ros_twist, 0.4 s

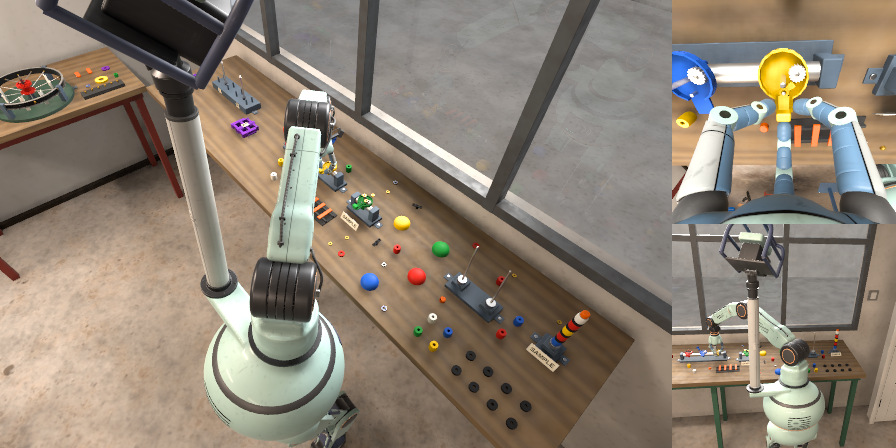R 447 467 77, 1 1 -100, -53 -85 -1, 25, tips 0 -20 146, 18 11 147, -18 11 147. Base. Camera -202 -365 1021, 42 49 -76, 76 -65 0

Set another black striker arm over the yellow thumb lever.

twist: {linear: {x: 0.000, y: 0.000, z: 0.092}, angular: {x: 0.00, y: 0.00, z: 0.00}}
gripper: {position: 0.026}
thumb: {thumb_x: 0.000, thumb_y: 0.000, thumb_z: 0.000}
index: {index_x: 0.000, index_y: 0.000, index_z: 0.000}
middle: {middle_x: 0.000, middle_y: 0.000, middle_z: 0.000}
cmd_vel: {linear: {x: 0.000, y: 0.000}, angular: {z: 0.000}}
